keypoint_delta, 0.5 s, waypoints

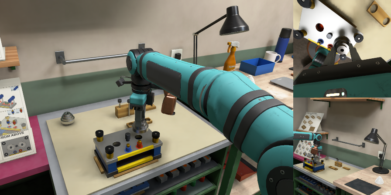R -6 444 687, 0 100 0, 25 0 97, 40. Camera 601, 2 45 89, 100 -4 0

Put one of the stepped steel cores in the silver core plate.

R494513495503500509499501489
